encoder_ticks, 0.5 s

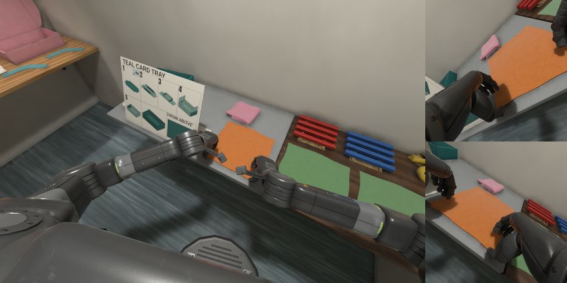R joints 47 36 -86 118 5 -75 99, 402 -55 845, 12 23 -97, 99 -11 10, 41, tips 15 19 124, 21 75 126, 4 75 125, -12 76 122, -27 78 109. L joints 32 36 -56 110 16 -70 45, 457 130 844, 7 5 -100, -97 24 -6, 40, tips 15 -19 124, 21 -74 125, 4 -74 125, -13 -75 122, -28 -77 109. Torso joints 357. Base. Head 14 52. Camera 67 19 1442, 59 15 -79, 24 -97 0
2582,2457,1071,3387,2109,1194,3173,41,15,19,124,21,75,126,4,75,125,-12,76,122,-27,78,109,2415,2459,1412,3296,2227,1254,2562,40,15,-19,124,21,-74,125,4,-74,125,-13,-75,122,-28,-77,109,357,0,0,2048,2208,2640

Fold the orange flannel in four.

2569,2453,1067,3371,2093,1207,3177,41,15,19,124,21,75,126,4,75,125,-13,76,122,-27,78,109,2407,2455,1408,3278,2216,1272,2562,40,15,-19,124,21,-74,125,4,-74,125,-13,-75,122,-28,-77,109,357,0,0,2048,2208,2640
